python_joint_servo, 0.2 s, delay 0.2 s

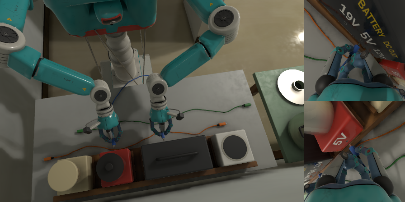R joints 106 26 -112 85 59 -51 -78, 613 -50 71, 67 1 -75, -75 0 -67, 0, tips 0 15 99, 11 0 124, 0 -15 77, -10 0 124. L joints 90 43 -94 94 -132 61 91, 617 146 68, 66 2 -75, 75 4 66, 0, tips 0 -15 98, 12 0 124, 0 15 77, -10 0 123. Torso joints 363. Base. Camera 744 79 840, -33 6 -94, 16 99 1
right.servo_j([1.853, 0.454, -1.954, 1.488, 1.028, -0.897, -1.357])
right.gripper.move(0.000)
right.move_thumb(0.000, 0.015, 0.099)
right.move_index(0.011, 0.000, 0.124)
right.move_middle(0.000, -0.015, 0.077)
right.move_ring(-0.010, 0.000, 0.124)
left.servo_j([1.572, 0.749, -1.640, 1.645, -2.305, 1.066, 1.585])
left.gripper.move(0.000)
left.move_thumb(0.000, -0.015, 0.098)
left.move_index(0.012, 0.000, 0.124)
left.move_middle(0.000, 0.015, 0.077)
left.move_ring(-0.010, 0.000, 0.123)
torso.move(0.363)
base.move(0.000, 0.000, 0.000)

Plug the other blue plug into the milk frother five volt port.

right.servo_j([1.839, 0.433, -1.951, 1.428, 1.047, -0.879, -1.396])
right.move_thumb(0.000, 0.024, 0.086)
right.move_index(-0.001, 0.000, 0.118)
right.move_middle(0.000, -0.017, 0.079)
right.move_ring(0.003, 0.000, 0.117)
left.servo_j([1.570, 0.736, -1.637, 1.609, -2.297, 1.053, 1.564])
left.move_thumb(0.000, -0.024, 0.085)
left.move_index(-0.002, 0.000, 0.117)
left.move_middle(0.000, 0.017, 0.080)
left.move_ring(0.004, 0.000, 0.116)
